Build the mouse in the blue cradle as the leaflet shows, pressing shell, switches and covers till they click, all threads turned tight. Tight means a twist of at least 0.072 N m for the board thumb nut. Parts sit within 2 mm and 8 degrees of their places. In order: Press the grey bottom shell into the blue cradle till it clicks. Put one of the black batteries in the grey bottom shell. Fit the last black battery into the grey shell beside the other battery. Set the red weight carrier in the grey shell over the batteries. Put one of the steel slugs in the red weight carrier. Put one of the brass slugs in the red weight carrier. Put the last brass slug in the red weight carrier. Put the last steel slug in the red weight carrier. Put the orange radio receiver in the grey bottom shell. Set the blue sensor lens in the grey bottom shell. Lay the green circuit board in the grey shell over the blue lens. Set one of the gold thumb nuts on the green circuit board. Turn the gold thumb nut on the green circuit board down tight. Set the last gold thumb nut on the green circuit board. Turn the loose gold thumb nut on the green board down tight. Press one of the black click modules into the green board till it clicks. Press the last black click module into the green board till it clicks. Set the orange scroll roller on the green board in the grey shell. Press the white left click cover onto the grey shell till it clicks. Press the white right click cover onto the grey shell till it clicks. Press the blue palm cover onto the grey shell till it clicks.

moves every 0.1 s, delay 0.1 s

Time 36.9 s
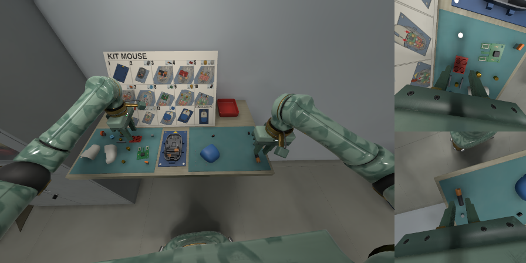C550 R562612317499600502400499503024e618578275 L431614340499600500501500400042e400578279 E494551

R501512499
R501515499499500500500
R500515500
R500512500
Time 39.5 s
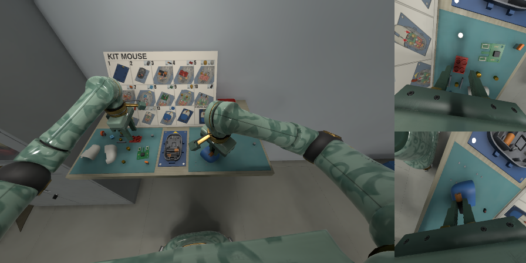C550 R510613319500599516443487581013e577577304 L431614340499600500501500400042e400578279 E494551

R438501501506532507500e442497508
R439502501506531508500e442499502
R451504500505524507500e454501497
R464505499503518506500e467503494
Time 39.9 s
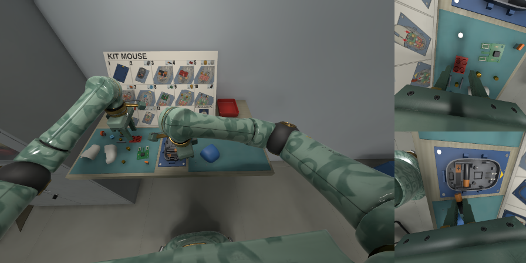C550 R484613319500597524486477596013e553575306 L431614340499600500501500400042e400578279 E494551

R481503500502510504500
R493502500
R499501500
hold
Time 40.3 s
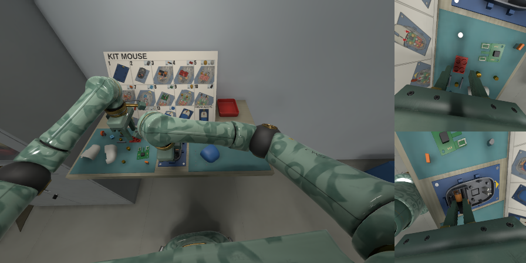C550 R477615319499597526499474597013e548576305 L431614340499600500501500400042e400578279 E494551

hold
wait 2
L500503500
R499500500 L501506500
R498501500 L501511499
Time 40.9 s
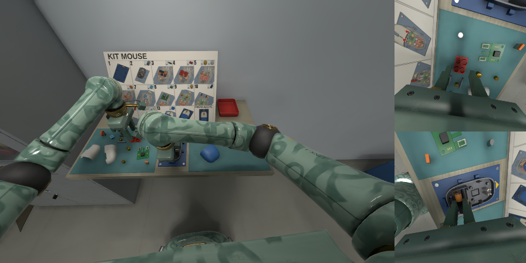C550 R476615319499597526499474597013e548576305 L431615340499600500501500400042e400579278 E494551

R498503499 L500515499501500500500
R499505499 L500515499
R500506499 L500511499
R501506499 L500506500
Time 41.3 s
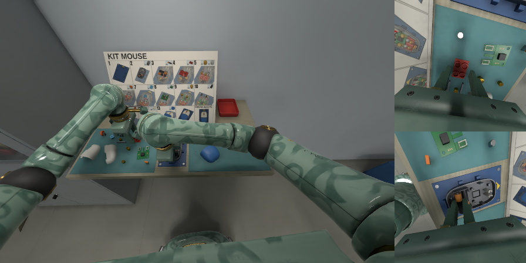C550 R476616319499597526499474597013e547577304 L432621340499600500501500400042e402583276 E494551

R501507499
hold
hold
hold
L500500500
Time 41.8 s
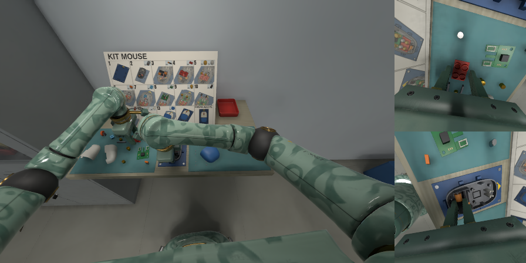C550 R476617319499596526499474596013e548578304 L431622340499600501501501400042e402583276 E494551

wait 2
R500504500499499500510
R500504500499499500505
R501504500500500500500
hold
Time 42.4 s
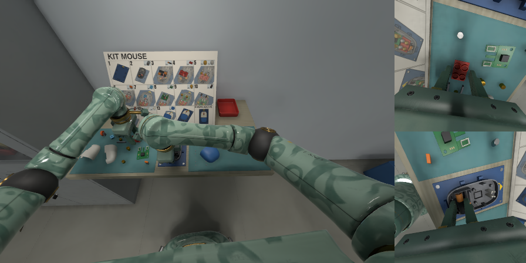C550 R476617319499597526498474597018e548578304 L431622340499600501501501400042e402583276 E494551

R500501500
R500498500
R500496499
R500493498500500500500
R500491498498500500494
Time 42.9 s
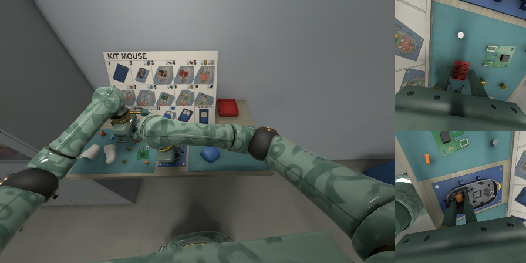C550 R476616319499597526499474597018e548577304 L431622340499600501501501400042e402583276 E494551

R499493501492500500500
R499496504486501500500
R499499506484501500500
R500500505485500500500
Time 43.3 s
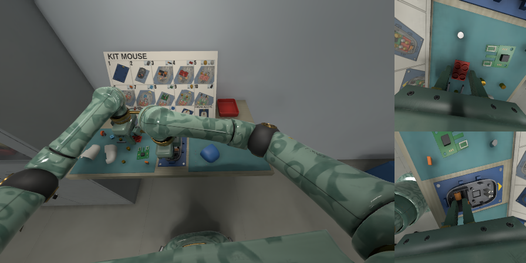C550 R475614320499599511499489599012e546574306 L431622340499600501501501400042e402583276 E494551

R500500503491500500500
R500502501
R500504500
R500508500
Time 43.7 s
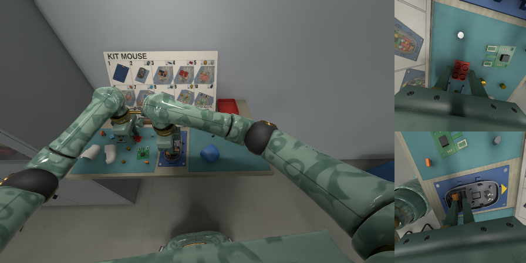C550 R475615321499600500499500600012e545574306 L431622340499600501501501400042e402583276 E494551

R500512500500500500500e500512494
R501514500
R501513499
R501511500
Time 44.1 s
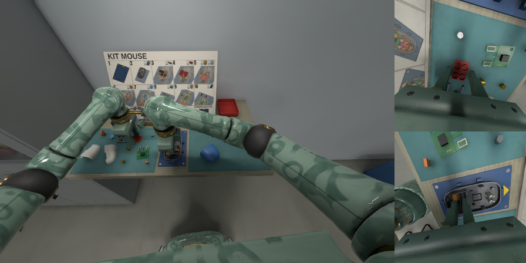C550 R475617321499600500499500600012e545576304 L431622340499600501501501400042e402583276 E494551

R501511500
hold
hold
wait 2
L500500501500500500486
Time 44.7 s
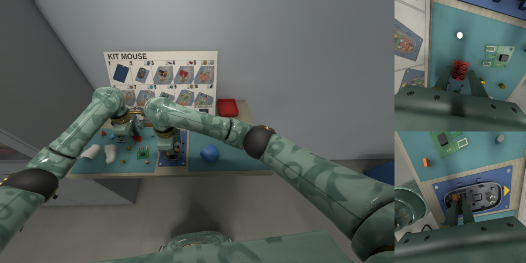C550 R475617322499600501499499600012e545576305 L431622340499600501501501400042e402583277 E494551

hold
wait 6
L499501502
hold
hold
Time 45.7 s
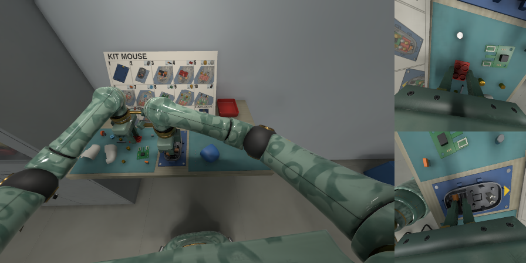C550 R475617322499600501499499600012e545576305 L431622341499600501501501400030e402583277 E494551

hold
R501507500 L501497501
R502502500 L504492499
R507494501500502500500 L516485494
R516486502500506500500 L530481488
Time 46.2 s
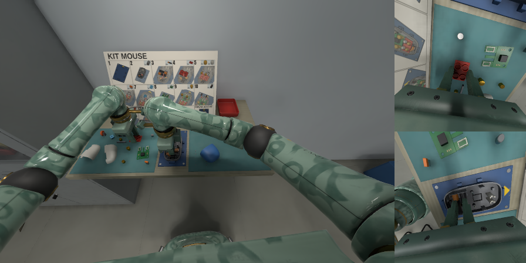C550 R476617321499600500499500600012e547575305 L433619339499600501501501400030e401581277 E494551

R533486503500511500500 L544485481e508494509
R549492506500516500510 L555492477e515498511
R560497508500520500500 L560497476e519499513
R563499508499522500500 L558500476e523499514
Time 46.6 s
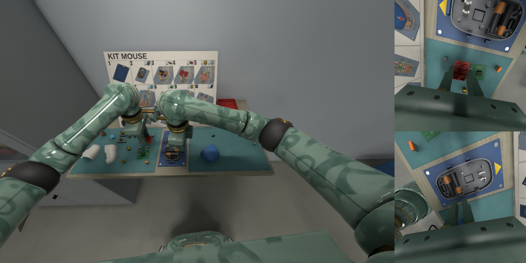C550 R492612324499600501518500598022e565572308 L453614331499600501501501400030e406580282 E494551

R564500507499522500500 L553500478e524499513
R564500507500522499500 L544500482e523500512
R564500508500522499500 L528500488e516500508
R564500509499522500500 L513500494e508500503
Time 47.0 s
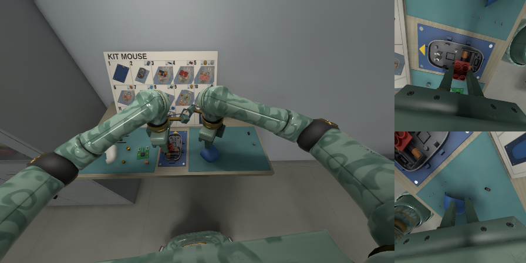C550 R520612327499600501550500587022e591570303 L474615323499600501501501400030e415579287 E494551

R563500508499522500500 L504500497
R563500507500521499500e545493473
R562500508500521499500e540493472
R556500507500519500500
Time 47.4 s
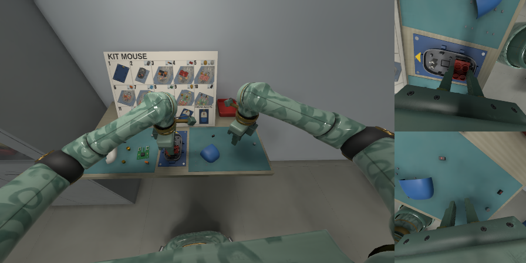C550 R547612331499600501575500566022e611567291 L476615322499600501501501400030e416579287 E494551

R541500505500514500500
R525500503500509499500
R512500502
hold
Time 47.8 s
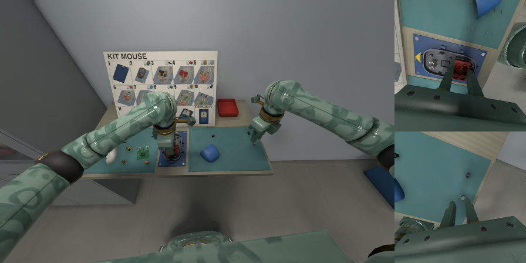C550 R563612333499600501586500551022e618564285 L476615322500600501501501400030e416579287 E494551

R500500500500500500500
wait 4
L500499499
hold
R500499499 L500499499
hold
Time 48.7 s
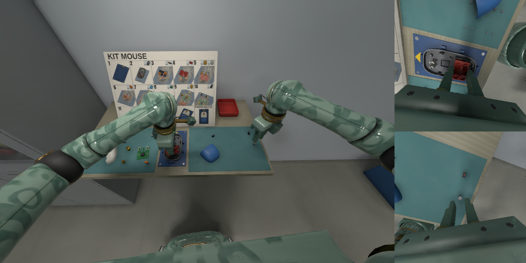C550 R563612333499600501586500551022e618564285 L476615322500600501501501400030e416579287 E494551

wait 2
L500501499
L500503498
L500505499
L500505499
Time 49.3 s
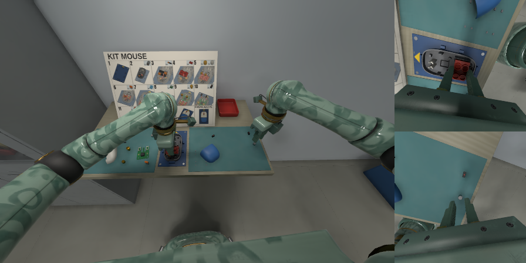C550 R563612333499600501586500551022e618564285 L476616321500600501501501400030e416580287 E494551

L500504499
L500503499
hold
hold
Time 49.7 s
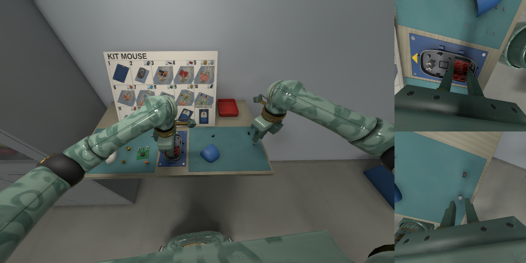C550 R564612333499600501586500551022e618564285 L476617321499600501501501400030e416581286 E494551

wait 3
L500500499500500500506
hold
L500499500
hold
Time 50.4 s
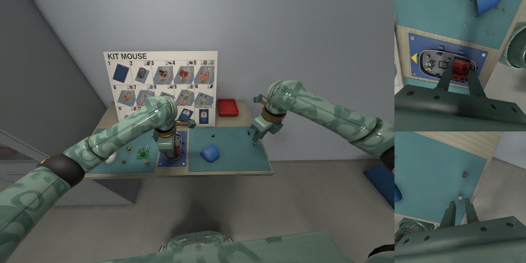C550 R563612333499600501586500551022e618564285 L476617321499600501501501400036e416581286 E494551

L500498500
L500495500
L497492502500495500500
L492490506500486499500
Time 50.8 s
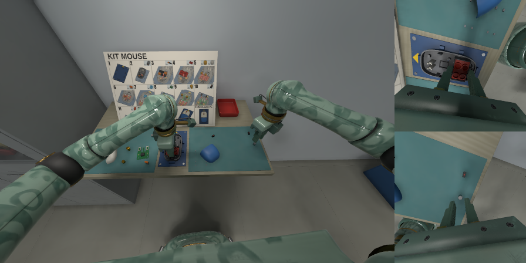C550 R563612333499600501586500551022e618564285 L476616321499600501502501400036e416580286 E494551

L484491513500473499500e490490502
L476495520500460500500e488489501
L471498524499452500486e486488501
L470499526500449500500e487488500
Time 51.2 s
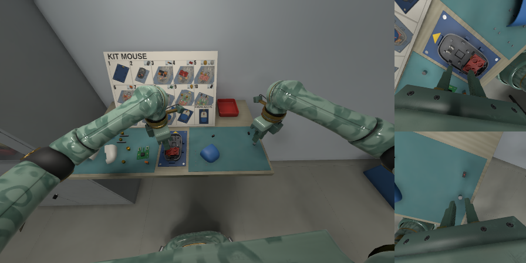C550 R563612333499600501586500551022e618564285 L468613328500600501548501412036e412576287 E494551

L470499526500448500500e489488500
L470499525500448500500e491489501
L473500522500454500500
L478500518500463500500
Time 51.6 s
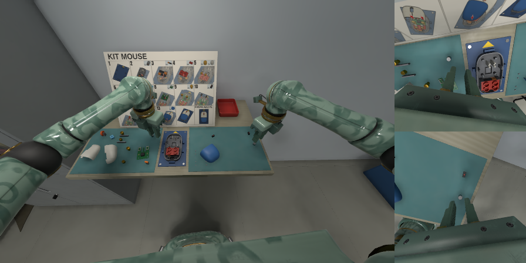C550 R563612333499600501586500551022e618564285 L454613341500600500598500480022e406569288 E494551

L486499511501477500500
L494499505501490500500
L499499501500497501500
hold
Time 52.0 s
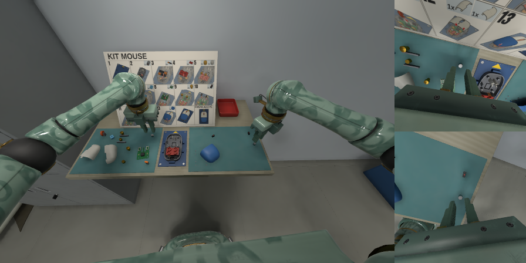C550 R564612333499600501586500551022e618564285 L450613344499600500600501502022e405568288 E494551

hold
hold
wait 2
L500503500
L500507500
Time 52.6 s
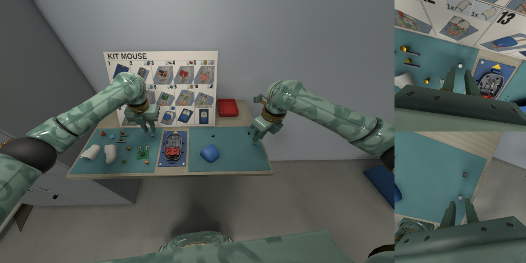C550 R564612333499600501586500551022e618564285 L450613344499600500600501502022e406568288 E494551

L500511500
L500514500
L500514499
L500510499
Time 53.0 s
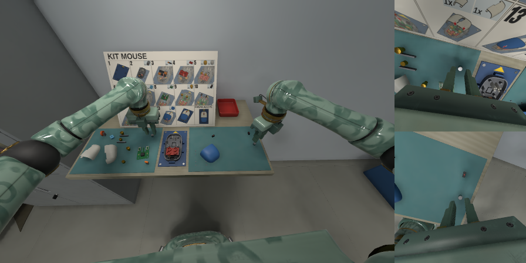C550 R564612333499600501586500551022e618564285 L450619344499600500600501502022e406571287 E494551

L500506499
hold
L500500500
L500499500501500500487
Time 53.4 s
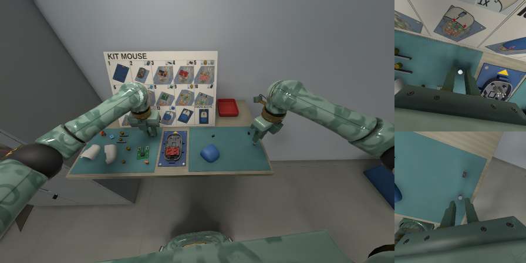C550 R564612333499600501586500551022e618564285 L450621344499600500600501502022e407572287 E494551

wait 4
L500500500500500500497
hold
hold
L501496499
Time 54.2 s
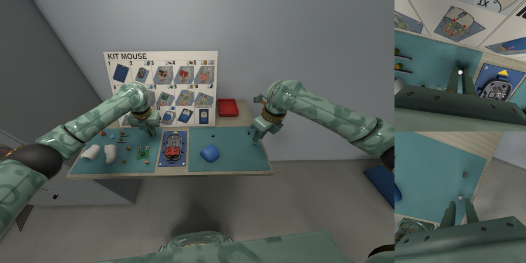C550 R564612333499600501586500551022e618564285 L450621344499600501600501502010e407572287 E494551

L503491496
L512484488
L524480478
L536484468e503495504
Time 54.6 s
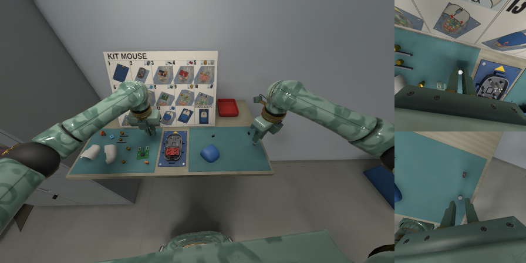C550 R564612333499600501586500551022e618564285 L454616341499600501600501502010e406569288 E494551

L542492462e508499505
L539496464e510500505
L530498472
L518499484
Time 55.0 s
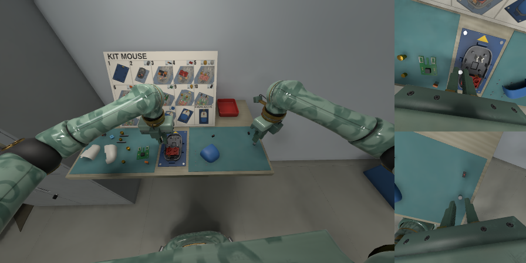C550 R563612333499600501586500551022e618564285 L470613326499600501600501502010e409569290 E494551

L507500494
hold
L501500499
hold
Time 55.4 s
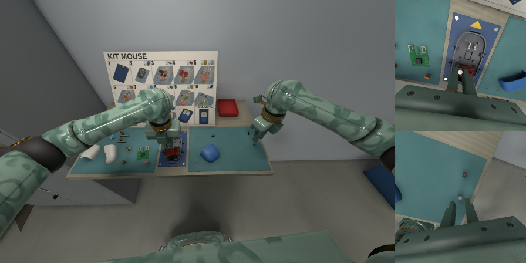C550 R563612333499600501586500551022e618564285 L473613323499600501600501502010e410569290 E494551

hold
hold
L500501499
L500503498500501499500
L500504498
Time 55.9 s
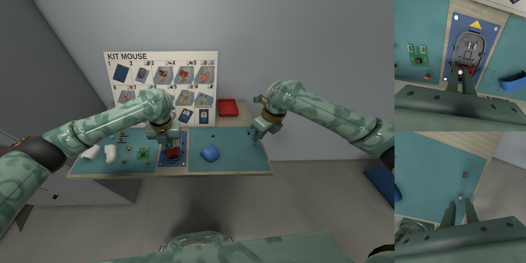C550 R563612333499600501586500551022e618564285 L473614323499600501600501502010e410570290 E494551

L500505499500500500500
L500504500
L500503500
hold
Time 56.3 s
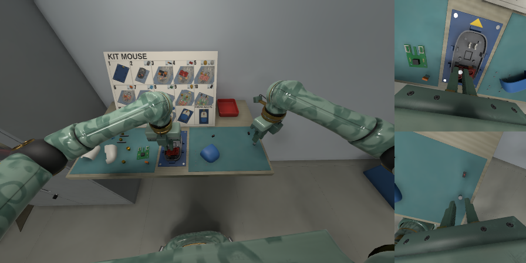C550 R563612333499600501586500551022e618564285 L473616323500600501600500501010e410571289 E494551

hold
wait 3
L500499499500500500505
hold
hold
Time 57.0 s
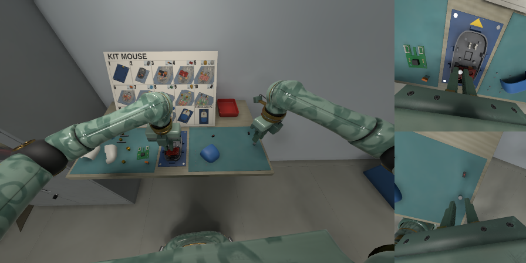C550 R563612333499600501586500551022e618564285 L473616323500600501600500501015e410571289 E494551

hold
L500499500
L500497499
L494494498
L484493496
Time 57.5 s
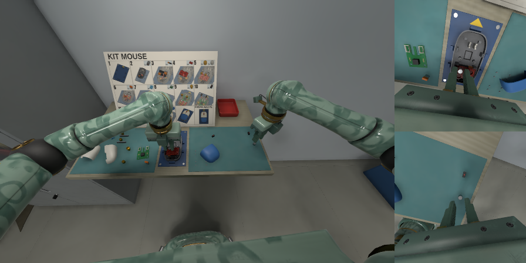C550 R563612333499600501586500551022e618564285 L472615323500600501600500501015e409570289 E494551

L469494492
L453497487e461499475
L442500484500500500507e455500466
L439501484e455497461
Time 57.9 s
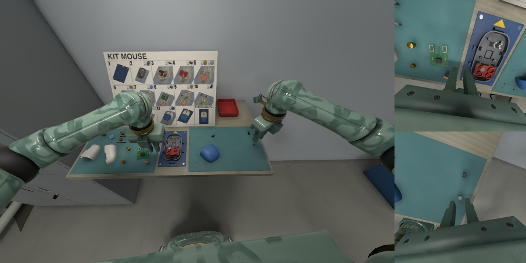C550 R564612333499600501586500551022e618564285 L453613318500600501600500501022e393569279 E494551

L442500485e461494460
L446499486e467493461
L460500489
L478500493
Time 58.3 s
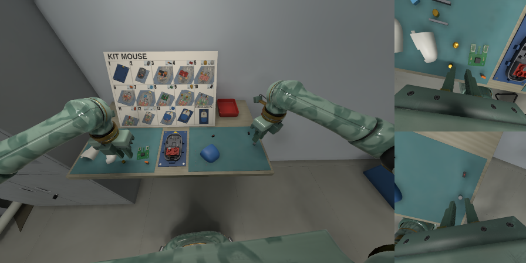C550 R564612333499600501586500551022e618564285 L431613312500600501600500501022e379566263 E494551

L490500497
L497500499
hold
hold
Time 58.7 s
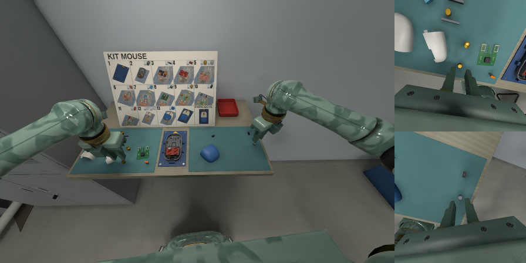C550 R564612333499600501586500551022e618564285 L428613311500600501600500501022e377566261 E494551

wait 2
L500502500
L500506500
L500512500
L499515500
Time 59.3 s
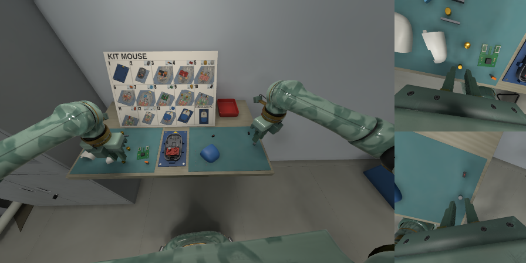C550 R563612333499600501586500551022e618564285 L428616312500600500600500501022e377567261 E494551

L500514499
L500510500
L500505500
hold
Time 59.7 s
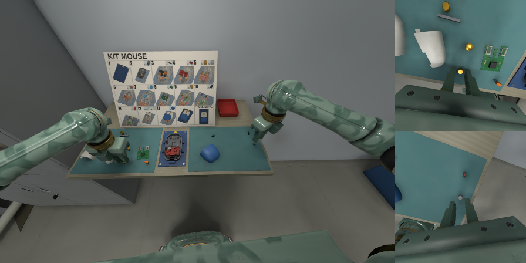C550 R563612333499600501586500551022e618564285 L428621312500600500600500501022e378570260 E494551

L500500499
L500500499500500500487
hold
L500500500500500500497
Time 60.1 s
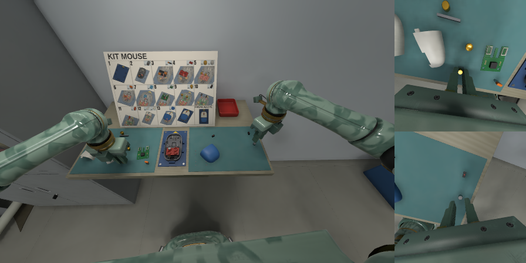C550 R564612333499600501586500551022e618564285 L428621311500600500600500501010e378570260 E494551

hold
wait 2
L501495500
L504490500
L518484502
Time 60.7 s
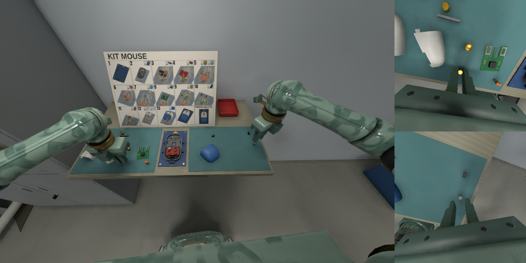C550 R564612333499600501586500551022e618564285 L429619312500600500600500501010e378569260 E494551

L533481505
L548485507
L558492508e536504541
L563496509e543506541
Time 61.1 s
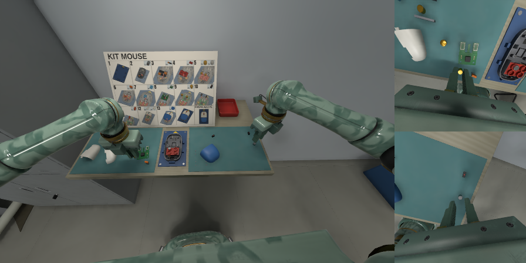C550 R564612333499600501586500551022e618564285 L448613315499600500600501501011e389568275 E494551

L563498509e546504538
L559499508e546502532
L552500507e543501525
L536499505e531501515
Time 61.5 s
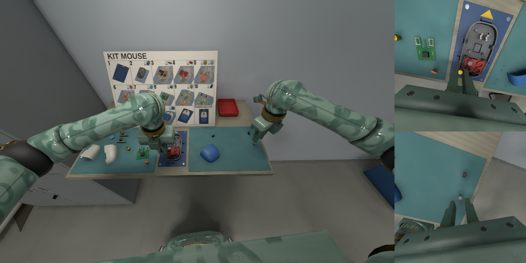C550 R563612333499600501586500551022e618564285 L474613318499600500600501501010e409569290 E494551

L520499502
L508500501
hold
hold
